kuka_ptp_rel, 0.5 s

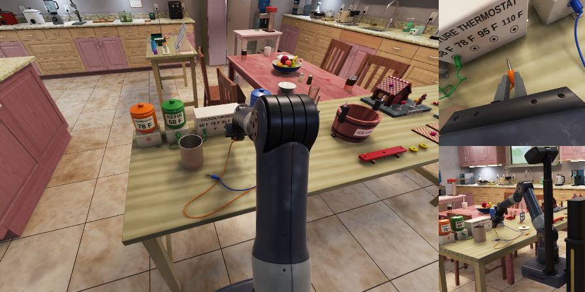R joints 11 39 74 5 32 -8, 680 -107 63, 56 -6 -83, -10 -99 0, 13. Torso joints 393. Base. Head -14 40. Camera 24 132 588, 74 -19 -64, -24 -97 0

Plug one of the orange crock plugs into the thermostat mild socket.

PTP_REL {A1 0.16, A2 2.55, A3 -4.38, A4 5.95, A5 2.66, A6 -10.20}
GRIP(8.9)
